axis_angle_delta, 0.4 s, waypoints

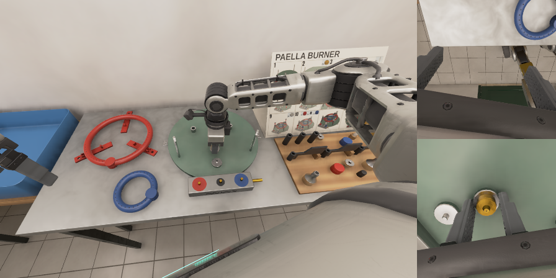R 410 -173 882, 0 0 -100, 92 -39 0, 33. L 366 255 1066, 0 0 -100, -50 -87 0, 110. Base. Head -22 52. Camera 110 -28 1340, 58 -23 -78, -37 -93 0

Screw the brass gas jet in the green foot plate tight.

right position: 0.0 -0.1 -0.1; rotation: -0.01 0.00 1.00 10.3; gripper: 1.4
left position: 0.0 0.0 0.0
base: 0.0 0.0 0.0
